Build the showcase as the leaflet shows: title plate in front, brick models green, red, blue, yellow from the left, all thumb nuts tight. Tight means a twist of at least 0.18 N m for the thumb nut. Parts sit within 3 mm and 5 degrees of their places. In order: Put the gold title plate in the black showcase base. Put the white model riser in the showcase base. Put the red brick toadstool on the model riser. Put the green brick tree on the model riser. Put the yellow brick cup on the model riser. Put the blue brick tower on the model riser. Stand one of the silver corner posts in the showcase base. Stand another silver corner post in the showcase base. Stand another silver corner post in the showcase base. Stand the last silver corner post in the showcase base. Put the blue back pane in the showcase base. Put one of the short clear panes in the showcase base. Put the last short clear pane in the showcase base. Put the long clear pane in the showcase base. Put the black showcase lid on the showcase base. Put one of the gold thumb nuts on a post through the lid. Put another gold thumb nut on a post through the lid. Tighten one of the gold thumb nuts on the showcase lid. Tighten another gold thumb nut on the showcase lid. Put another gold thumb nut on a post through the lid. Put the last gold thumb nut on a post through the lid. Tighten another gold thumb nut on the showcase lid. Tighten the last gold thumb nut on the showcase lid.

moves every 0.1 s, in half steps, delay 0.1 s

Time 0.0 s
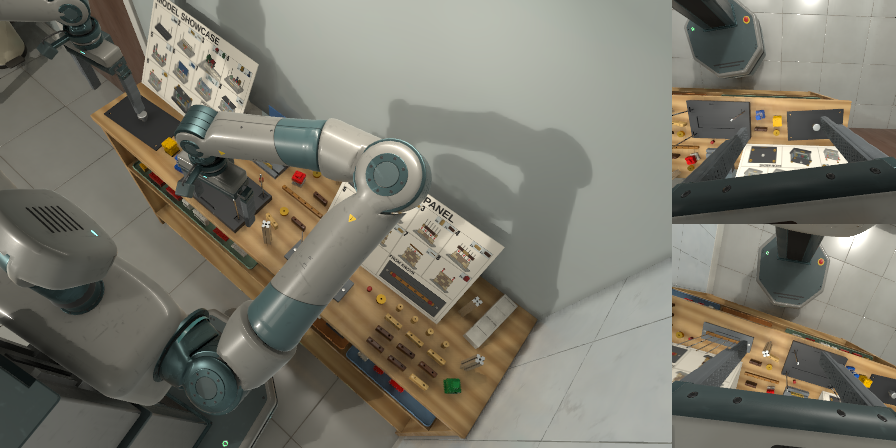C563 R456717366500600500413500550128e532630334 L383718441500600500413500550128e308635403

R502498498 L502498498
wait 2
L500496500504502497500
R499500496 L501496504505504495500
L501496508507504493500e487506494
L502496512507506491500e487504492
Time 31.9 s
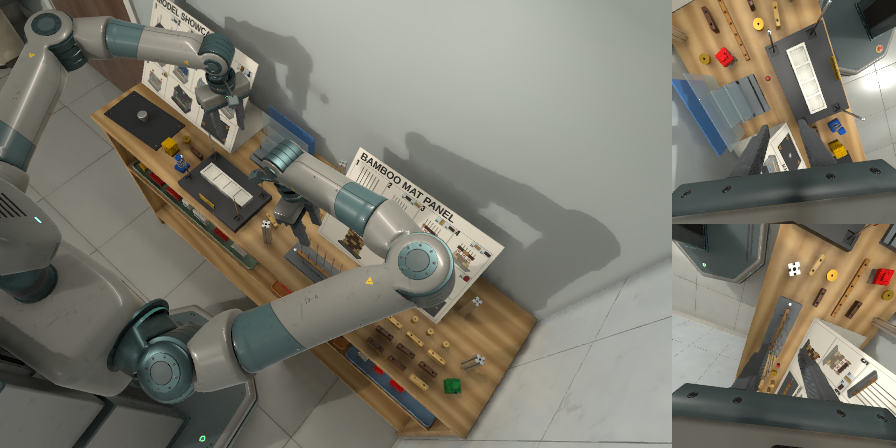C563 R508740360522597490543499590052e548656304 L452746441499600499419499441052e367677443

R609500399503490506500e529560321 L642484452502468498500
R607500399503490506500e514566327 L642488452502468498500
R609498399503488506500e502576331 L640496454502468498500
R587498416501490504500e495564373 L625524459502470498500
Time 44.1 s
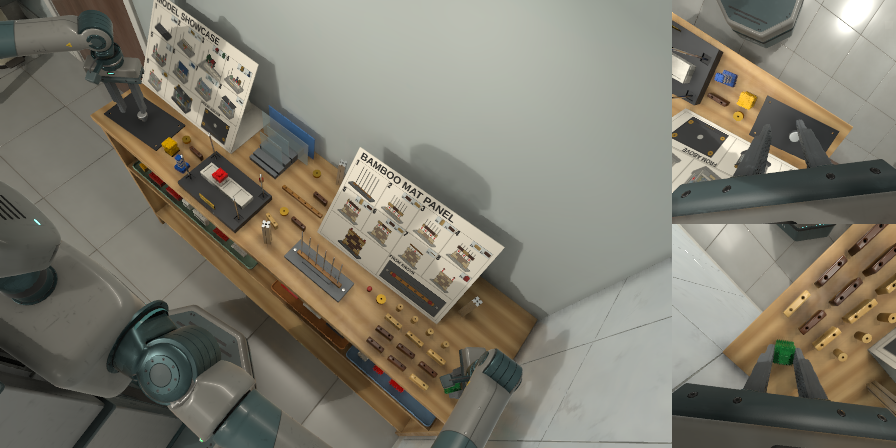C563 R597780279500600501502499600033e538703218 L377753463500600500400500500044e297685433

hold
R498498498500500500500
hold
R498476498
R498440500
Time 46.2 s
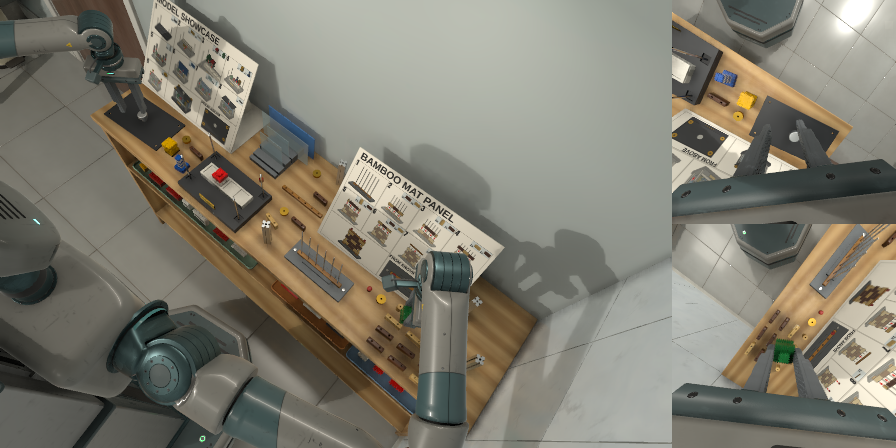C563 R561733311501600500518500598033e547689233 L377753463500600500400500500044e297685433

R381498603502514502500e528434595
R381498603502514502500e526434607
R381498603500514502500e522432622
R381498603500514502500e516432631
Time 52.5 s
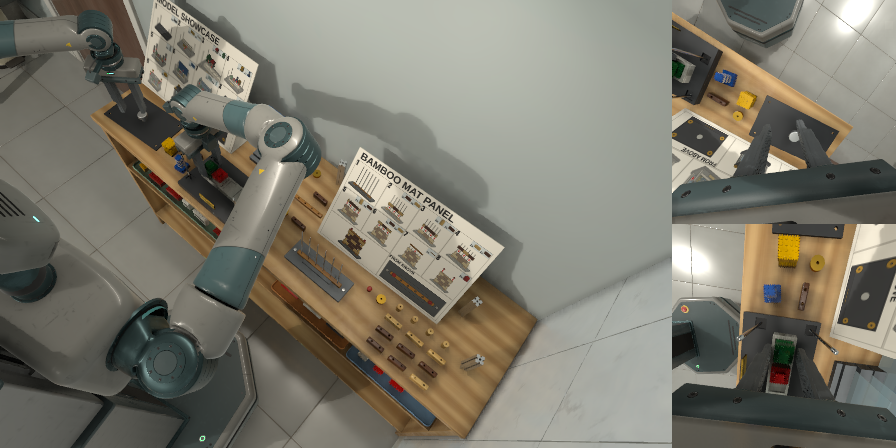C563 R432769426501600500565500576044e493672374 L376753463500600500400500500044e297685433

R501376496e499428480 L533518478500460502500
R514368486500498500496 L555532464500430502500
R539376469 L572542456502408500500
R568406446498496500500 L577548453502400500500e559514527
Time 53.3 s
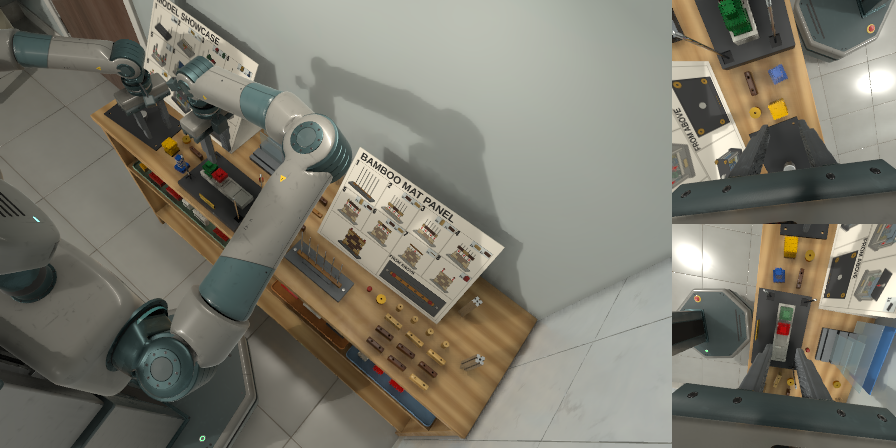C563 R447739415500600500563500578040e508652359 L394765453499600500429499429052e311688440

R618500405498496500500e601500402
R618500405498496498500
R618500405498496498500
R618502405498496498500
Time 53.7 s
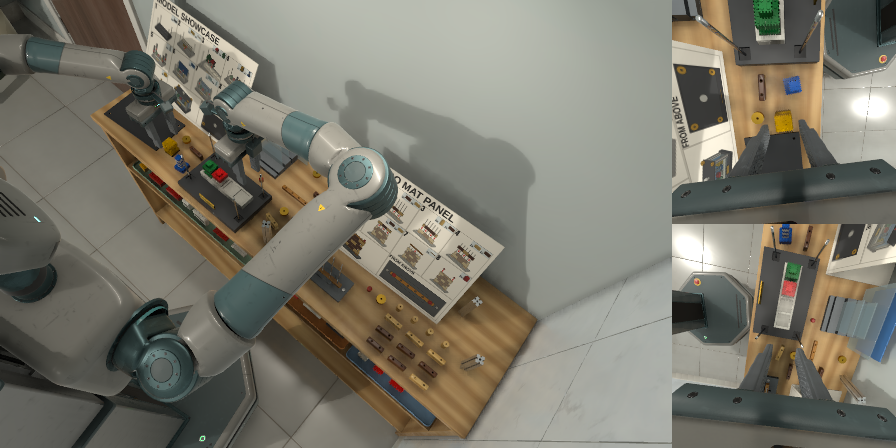C563 R467738400500600501561499579040e527651341 L397770451500600500444500417052e314690441

R618502405498496500500e581520377
R618500405498494500500e572522372
R618498407e565524367 L500498498
R618500407500496498500e557532367
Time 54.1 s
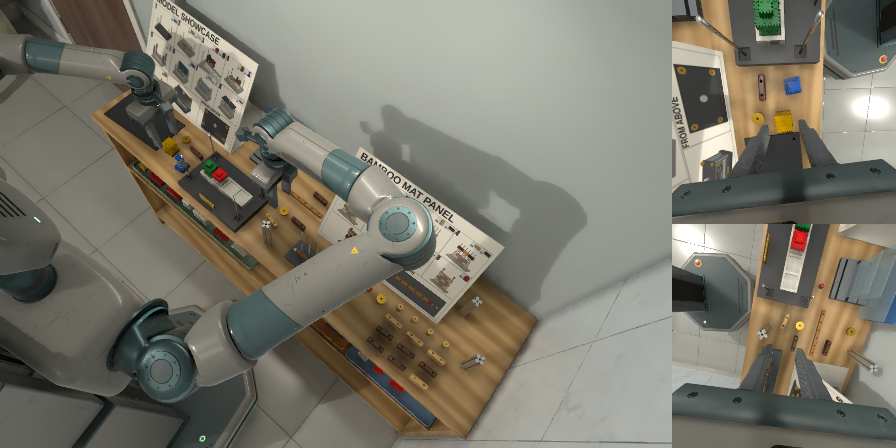C563 R488739384500600500558500581040e541654319 L398770451500600500444500417052e314690441

R616500407500496498500e550536364
R598500419e536532387
R560500449498498500500
R527500477
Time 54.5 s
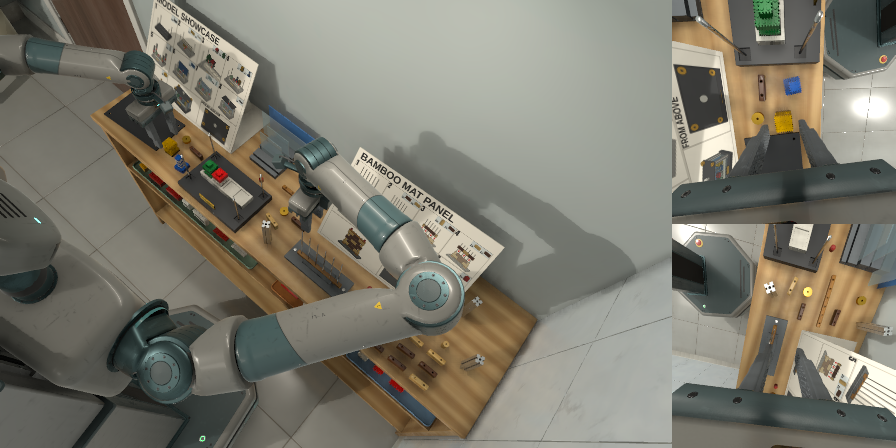C563 R508739368500600501556499583040e551660295 L398770451500600500444500417052e314690441

hold
hold
hold
hold
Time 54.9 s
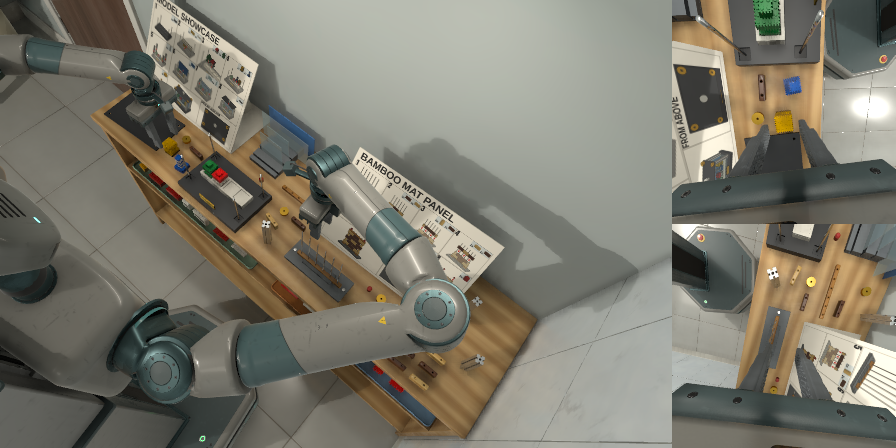C563 R512739366500600500556500583040e552661291 L398770451500600500444500417052e314690441

hold
R496498499 L499498496
hold
L500498498
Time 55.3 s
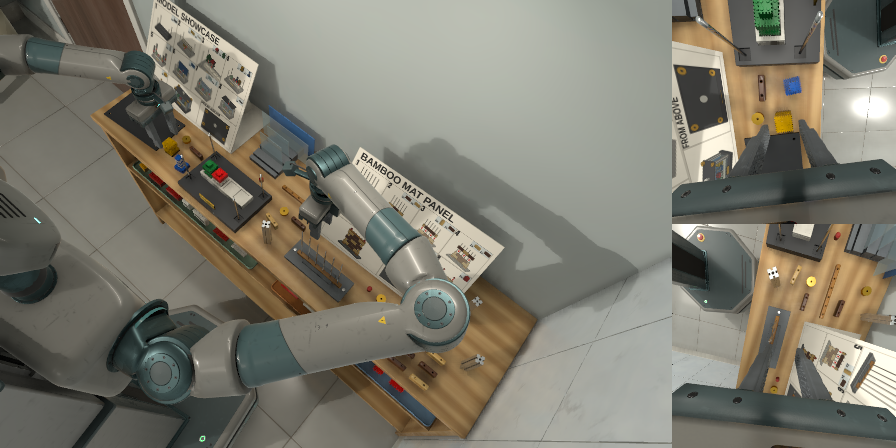C563 R511739366500600500556500583040e552661291 L398770451500600500444500417052e314690441

hold
hold
L502522498500504500500
L501544496500506500500
L499554496500506500500
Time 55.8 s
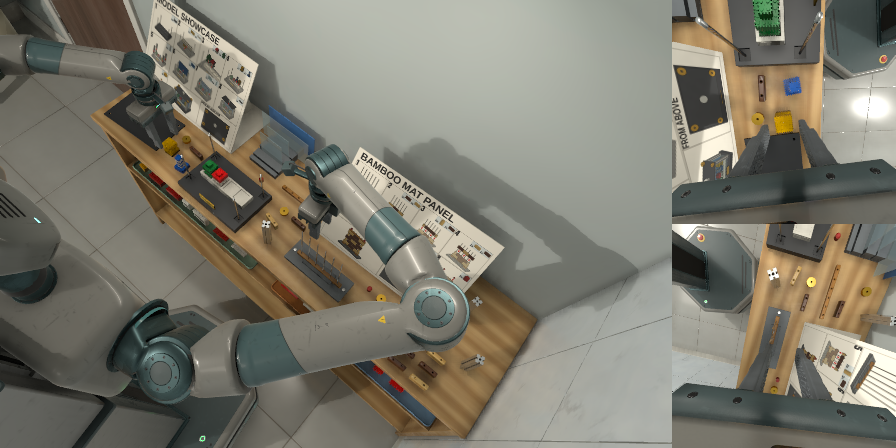C563 R511739366500600500556500583040e552661292 L398770451500600500444500417052e314690441

L498544498
L498524498
hold
hold
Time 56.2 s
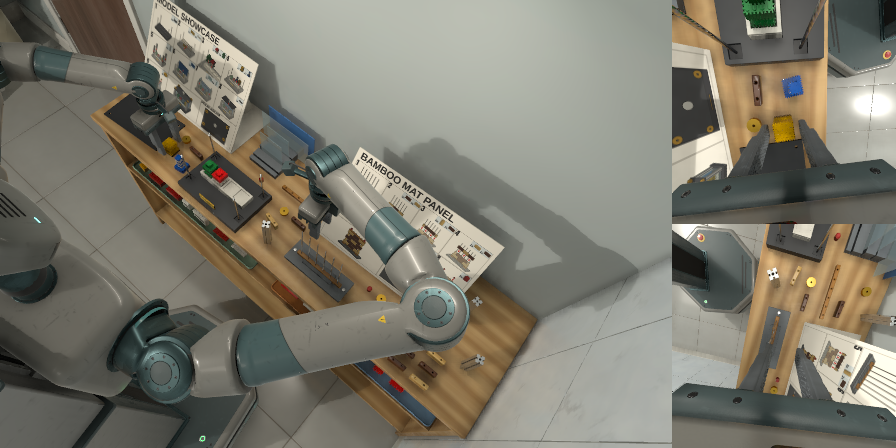C563 R511739366500600500556500583040e552661292 L398779451500600499441500419052e315694441

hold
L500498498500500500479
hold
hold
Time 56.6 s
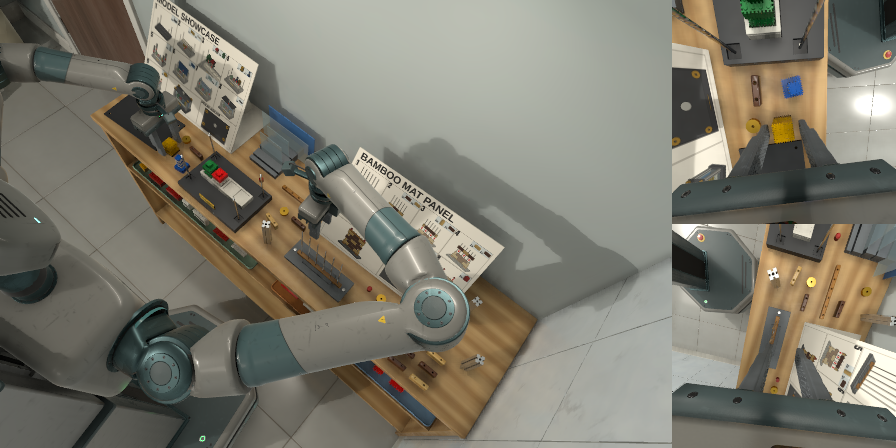C563 R511739366500600500556500583040e552661292 L398779450500600500441500419047e315695441

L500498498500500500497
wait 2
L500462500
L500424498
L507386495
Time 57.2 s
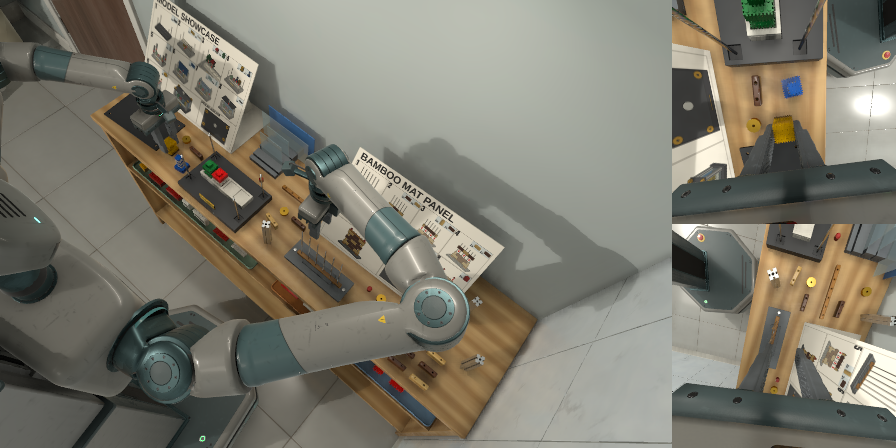C563 R511739366500600500556500583040e552661292 L398776450500600499441500419033e315694441

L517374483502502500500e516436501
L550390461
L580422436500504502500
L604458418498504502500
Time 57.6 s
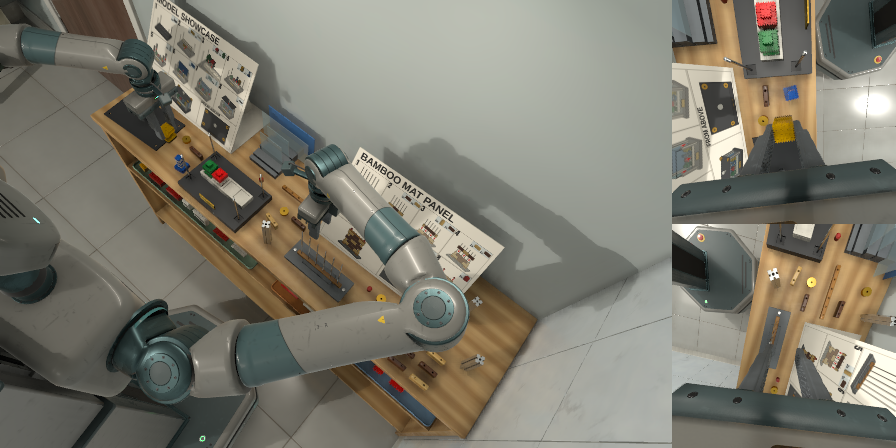C563 R511739366500600500556500583040e552661292 L403756447501600501441501419034e316684441

L615482410498504500500
R500498498 L616494407500504500500e630490515
L616498406500504498500e635492508
L616498406500504498500e638488499
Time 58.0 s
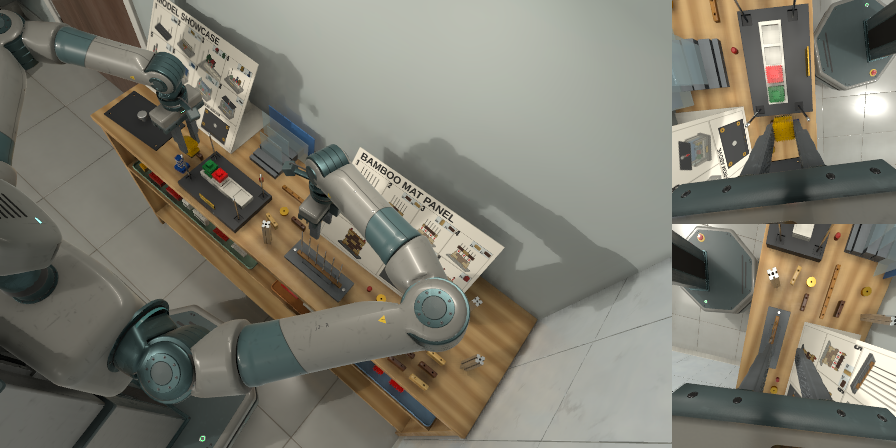C563 R511739366500600500556500583040e552661292 L423753432499600500439500421033e336681445

L618500405500504498500
L618504407500504498500
L615512410500504498500
L595534423500504498500
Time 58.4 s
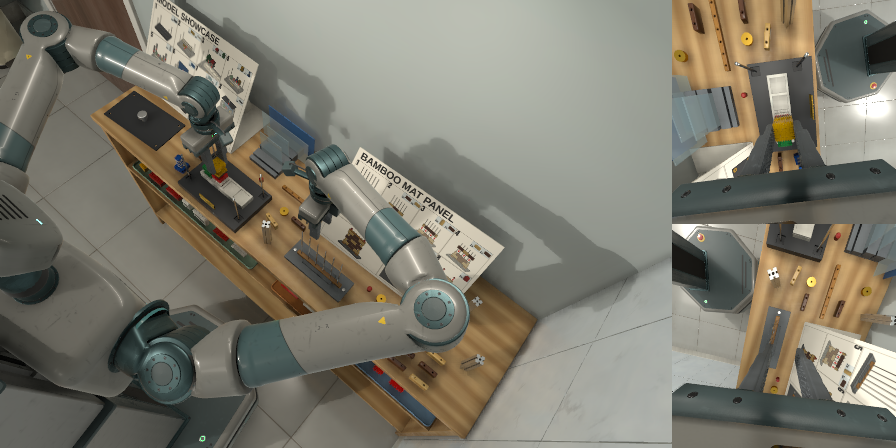C563 R511739366500600500556500583040e552662292 L444754416500600500437500422033e361679444

L571554441
L539562467500502498500
L515554483
L503534495
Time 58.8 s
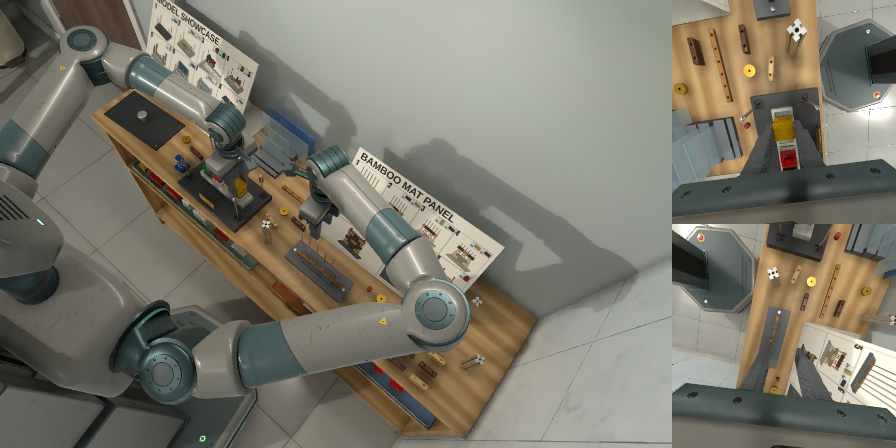C563 R512739366500600500556500583040e552661292 L456763406500600500436500423033e378684441

hold
hold
hold
hold
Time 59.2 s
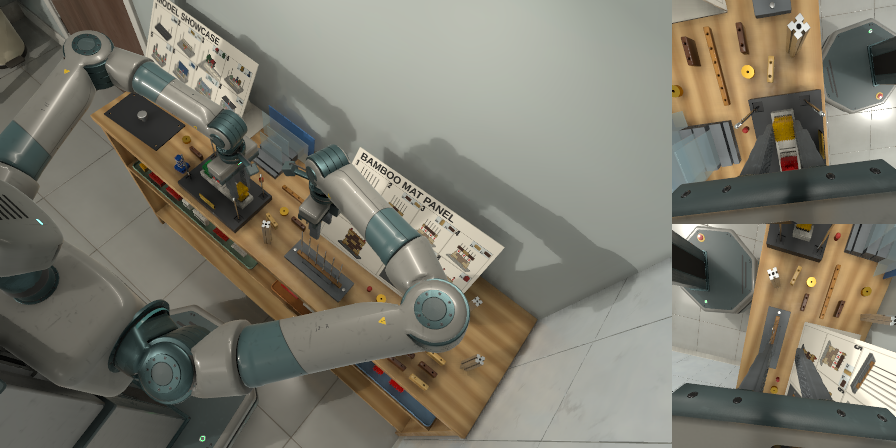C563 R511739366500600500556500583040e552661291 L456766406500600500436500424033e379687440

hold
L496500501
L494500501
hold
L496498501
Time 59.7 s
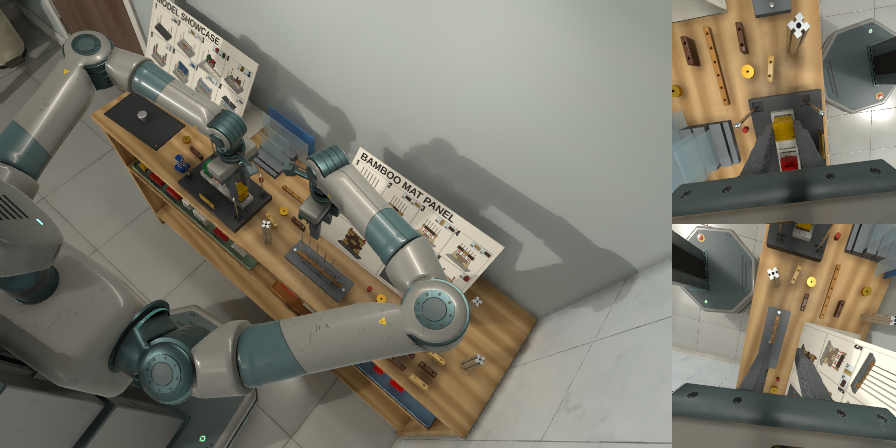C563 R511739366500600500556500583040e552662291 L456766406500600500436500424033e379687441

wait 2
L498498500
L498500502500502500500
L498502502
L496506501
L496512499
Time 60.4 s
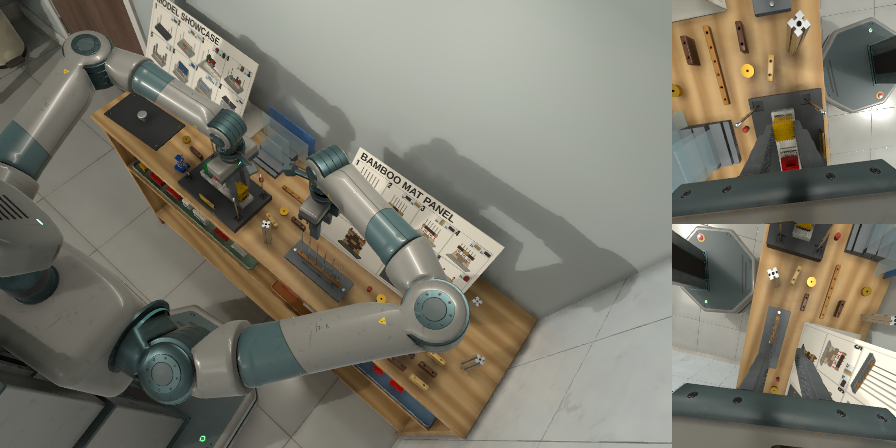C563 R511739366500600500556500583040e552662291 L456766407500600500435500424033e379687441

L498514498
L498510500
hold
hold
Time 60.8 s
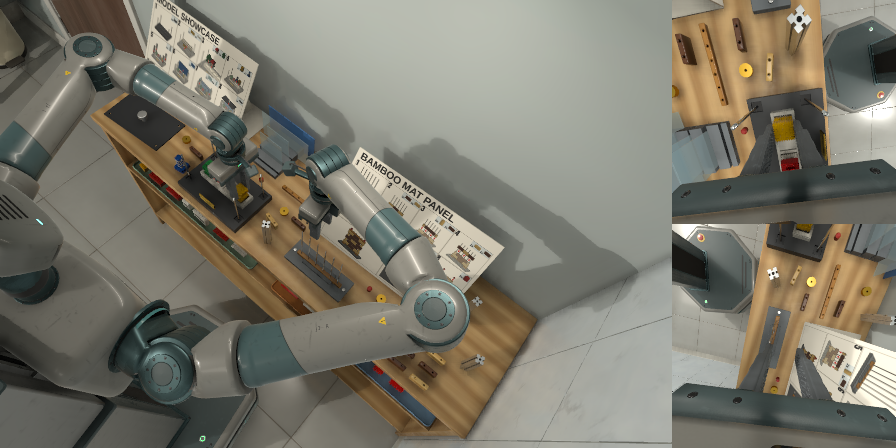C563 R511739366500600500556500583040e552662291 L456768407500600500435500424033e379689441

hold
R517484483 L498498498500500500511
R543472464500498498500e508502448
R575476439500496500500e513520411
R596494421500496500500e514536390
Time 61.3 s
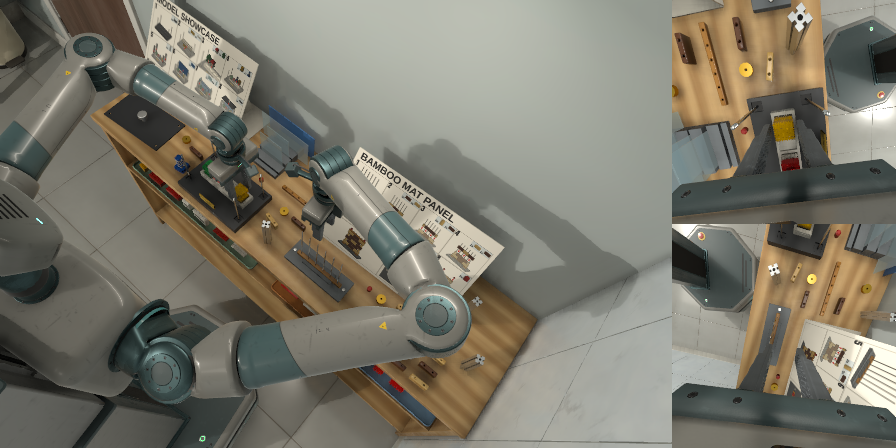C563 R514737363500600500556500583040e552662288 L456769407500600500435500424044e379689441

R611510410500496500500e510552381
R615516410500496498500 L498494500
R615516410500496498500 L496462501
R613516410498496498500 L492426503500498500492
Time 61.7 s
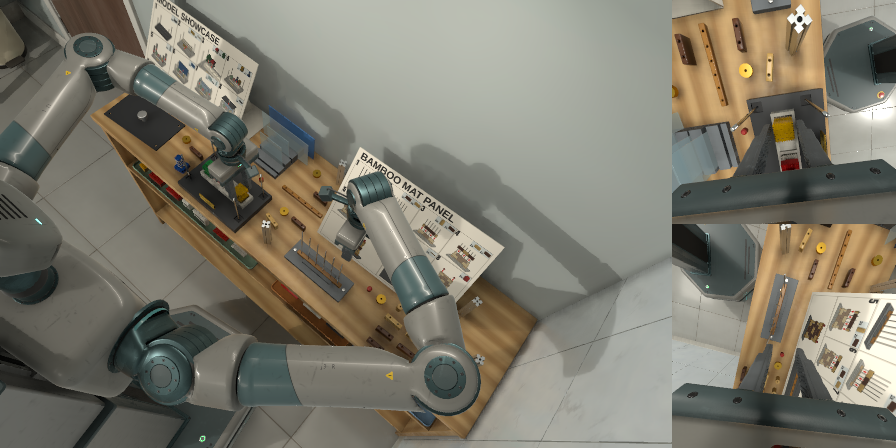C563 R533737349500600501554500584040e554670267 L456769407500600500435500424044e379689441

R614516408498496498500 L474398514500496500500
R614516408498494498500 L448392529500494500500e442430508
R614516408 L417414548500492500500e405446516
R615516410500496498500 L391442563500490500500
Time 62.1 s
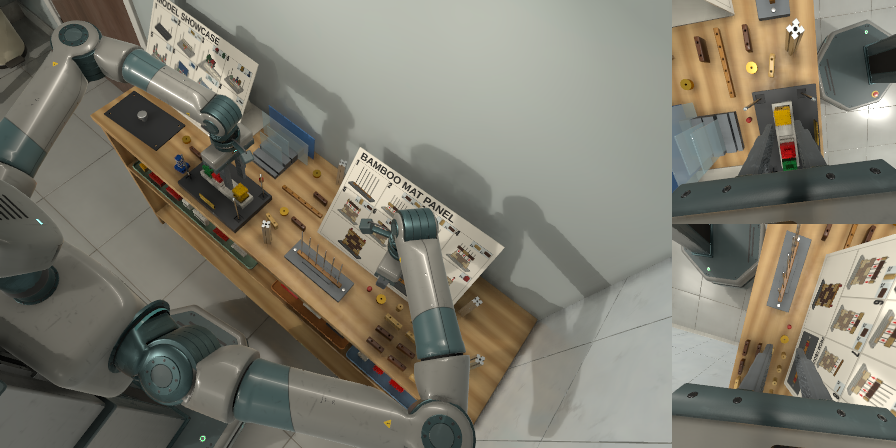C563 R553741334499600500551500586040e553680249 L453754409500600500436500423036e374680441

R615518410500496498500 L374468574500490500500
R615518410500496498500 L369478577500490500500
R616518407497496496500 L369484577500488502500
R616516407497496496500 L371492574498488502500e363504495
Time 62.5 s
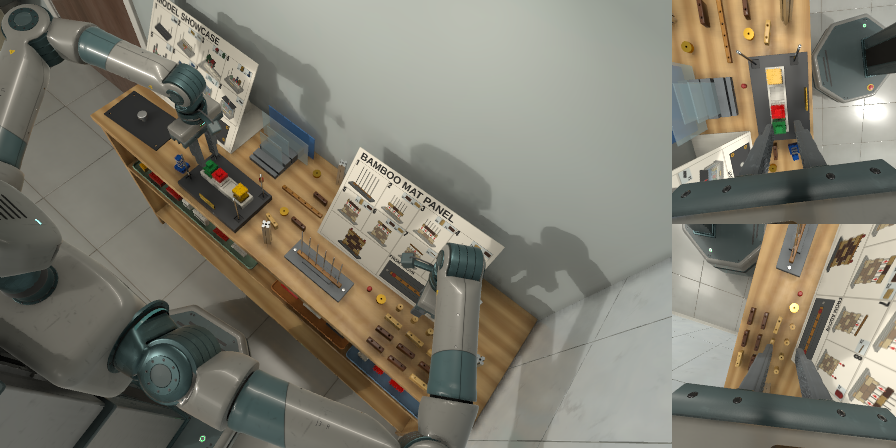C563 R573744319499600501549500587040e549688237 L433746421501600500441501419036e350676444

R617516409499494496500 L380520569498488502500
R615516410 L396552560500490502500
R606518417500496498500 L430584540
R595518427498496498500 L463600520
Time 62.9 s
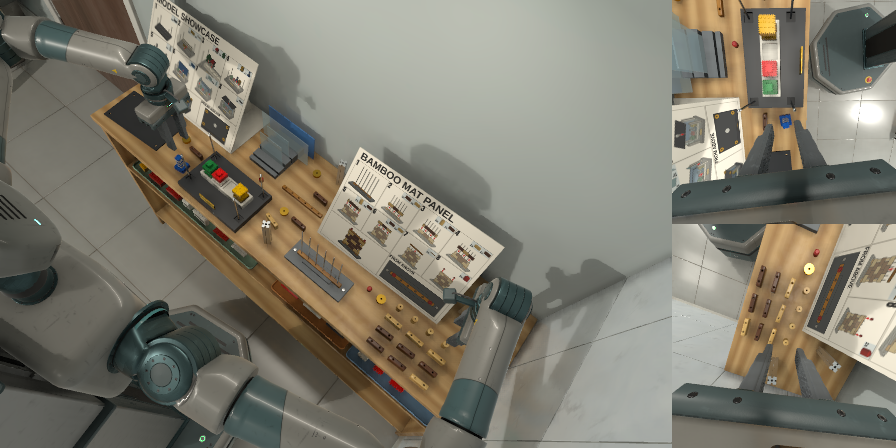C563 R594747303499600501546500589040e547692232 L412749433501600500447500415036e327679443

R572522445 L487590506
R547522466 L496568501
R523516482 L498536498
L498516498
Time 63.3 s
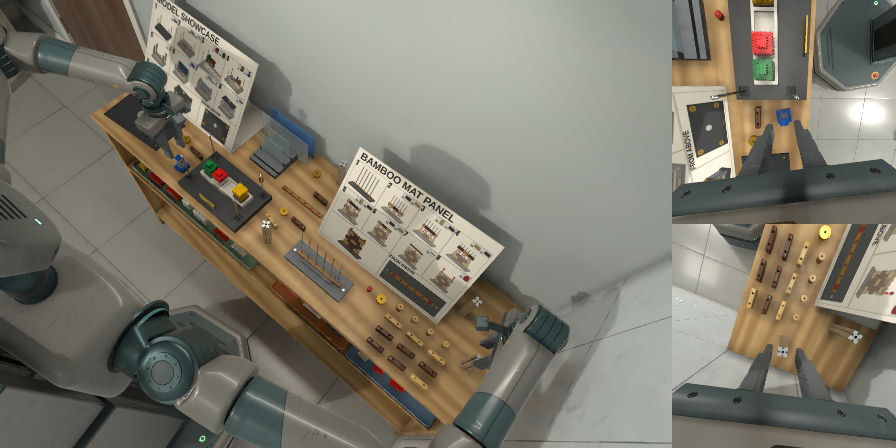C563 R607752292499600500545500589040e547692233 L408764436500600500448500415036e323688443

hold
hold
hold
L498498500
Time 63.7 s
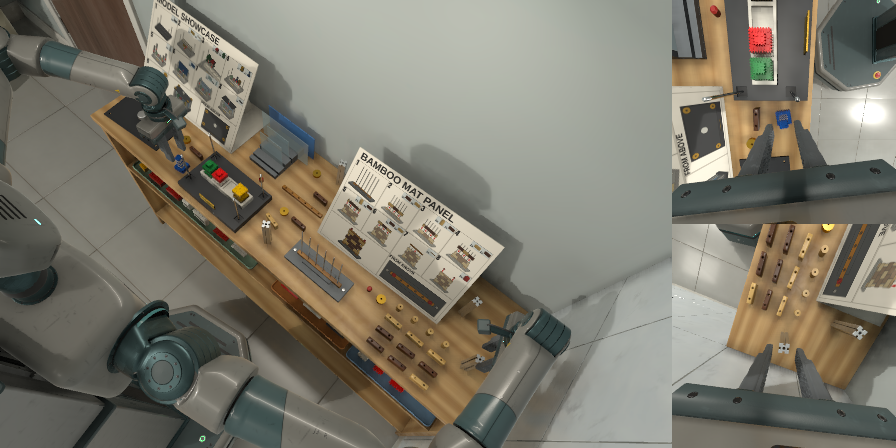C563 R609753291500600500545500589040e547692233 L408766436500600500448500415036e324689443

hold
R496496501
R494496501
hold
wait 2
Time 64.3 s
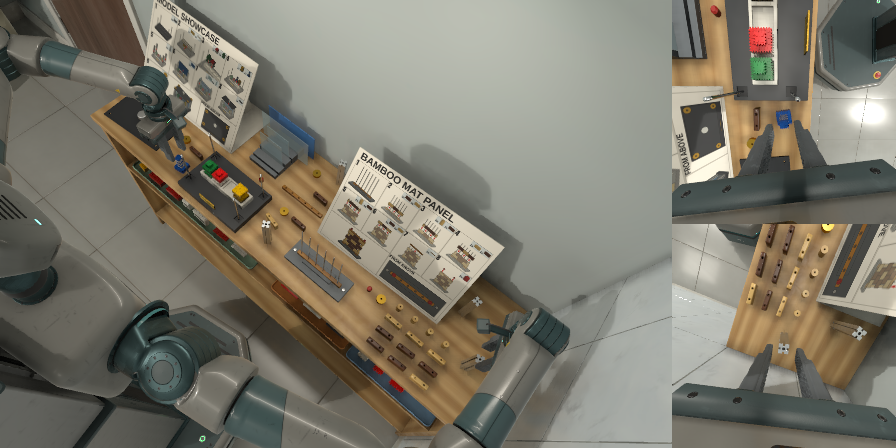C563 R608753292500600500545500589040e547692233 L408766436500600500448500415036e324689443

L498528498500496500500
L498556498500494500500
L498568498
R498496500 L498554498
L498530498
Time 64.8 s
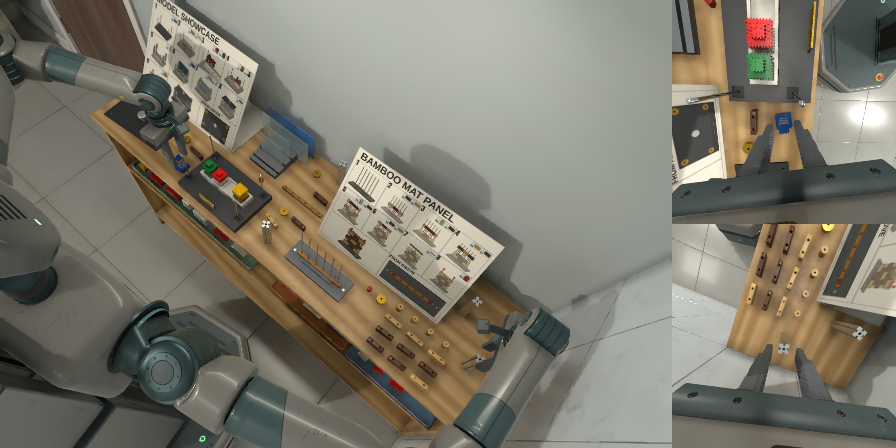C563 R608753292500600500545500589040e547692233 L408774436499600500450500414036e324693443

hold
hold
hold
L498500500500500500479
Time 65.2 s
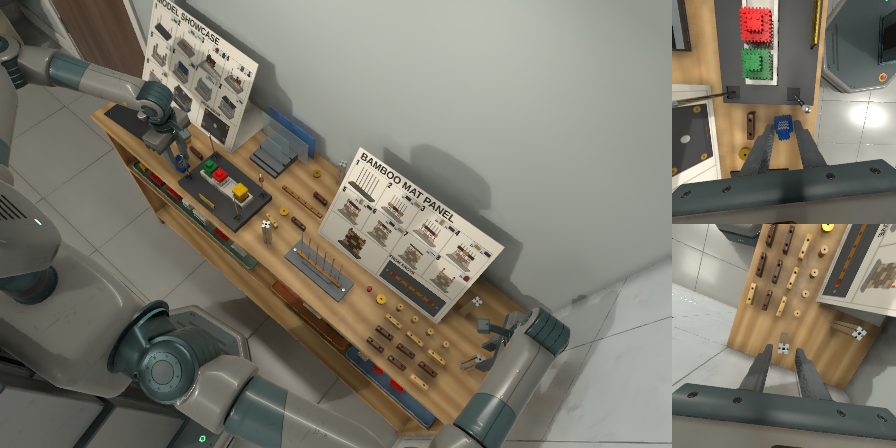C563 R609753292500600500545500589040e547692233 L408778435500600500450500413036e324695443

hold
hold
L498498498500500500497
hold
hold
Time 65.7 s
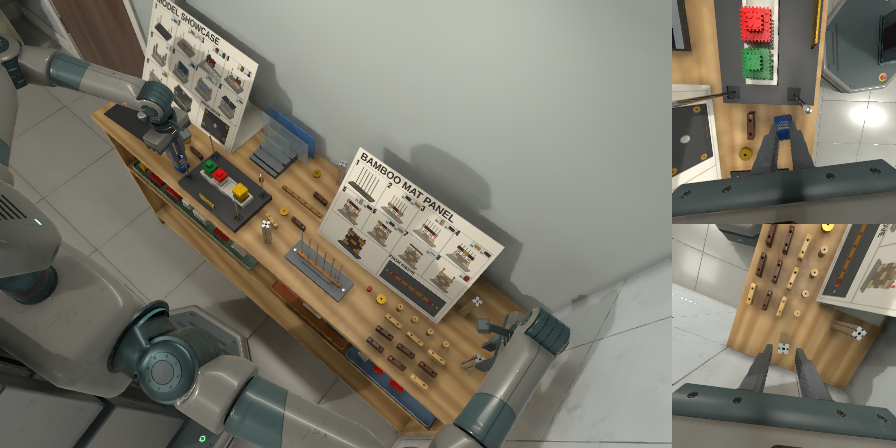C563 R609753292500600500545500589040e547692233 L408778436499600500450500413017e325695444

L498464500
L498426500
L498388500e491436497
L498368498
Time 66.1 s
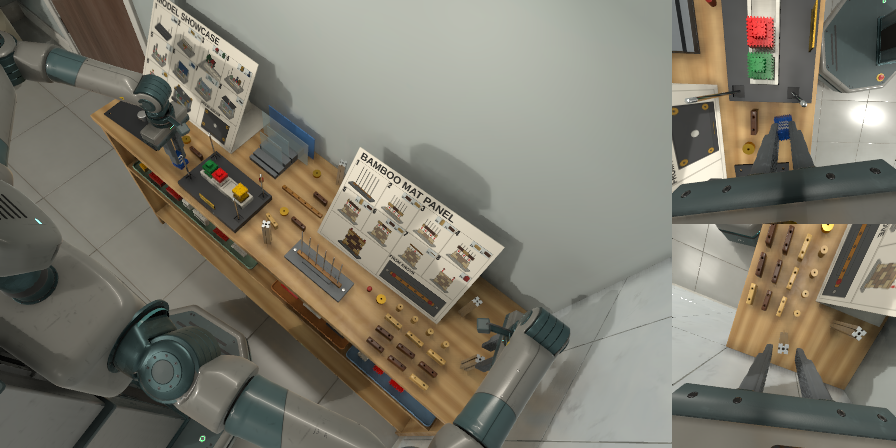C563 R609753292500600500545500589040e547692233 L408770436500600500450500413017e324693443

L498358498
L504356497
L522374486498502500500
L550400469500506500500
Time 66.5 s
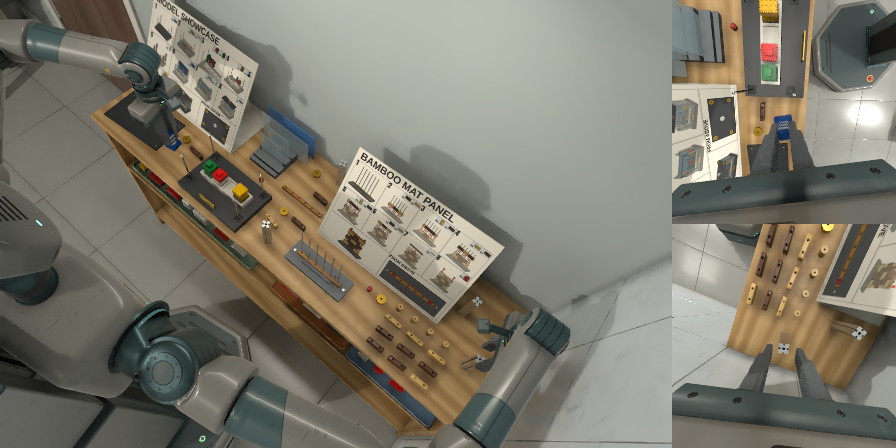C563 R608753292500600500545500589040e547692233 L408746436500600500450500413017e323680442

L579454452500510500500e593464509
L602504440500514500500e618488513
L611540437500514500500e632506510
L613556434500514500500e631522506
